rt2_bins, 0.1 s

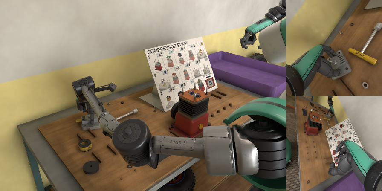R 413 -348 286, 1 0 -100, 65 76 0, 26, tips 16 18 107, 16 76 108, 6 43 74, -10 41 66, -21 39 60. L 725 302 40, 0 0 -100, -90 43 0, 55, tips 15 -12 125, 24 -82 126, 6 -81 126, -10 -40 66, -21 -39 59. Base. Camera -67 670 578, 69 -57 -46, -63 -77 1

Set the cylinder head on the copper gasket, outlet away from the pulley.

0 128 128 128 128 128 128 185 128 128 128 128 128 128 128 128 128 128 128 128 128 128 128 128 128 128 128 128 128 131 128 127 128 128 130 128 128 129 128 128 128 128 128 128 128 128 128 128
